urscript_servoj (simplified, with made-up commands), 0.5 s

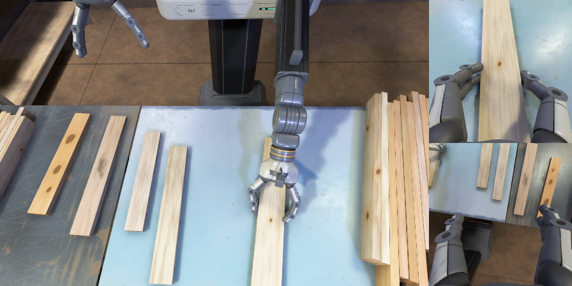R joints 22 115 12 12 -94 59, 513 -300 289, 41 6 -91, 20 -98 3, 126, tips 0 -75 146, 12 74 147, -12 74 147. L joints -5 77 196 5 -30 76, 823 90 19, 72 -11 -68, -23 -97 -10, 63, tips 0 42 145, 12 -37 147, -12 -40 147. Torso joints 669. Camera 961 -24 637, -48 -6 -87, -4 100 -5
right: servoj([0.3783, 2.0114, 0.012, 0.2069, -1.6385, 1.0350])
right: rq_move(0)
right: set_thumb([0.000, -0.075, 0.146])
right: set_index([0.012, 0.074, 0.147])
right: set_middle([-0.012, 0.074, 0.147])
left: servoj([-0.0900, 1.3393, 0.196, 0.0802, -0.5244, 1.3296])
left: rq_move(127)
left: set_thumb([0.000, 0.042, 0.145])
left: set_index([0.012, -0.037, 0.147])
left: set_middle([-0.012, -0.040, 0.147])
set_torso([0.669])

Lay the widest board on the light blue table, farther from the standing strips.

left: servoj([-0.0900, 1.3643, 0.193, 0.0747, -0.5513, 1.3335])
left: rq_move(163)
left: set_thumb([0.000, 0.035, 0.144])
left: set_index([0.012, -0.028, 0.145])
left: set_middle([-0.012, -0.028, 0.145])
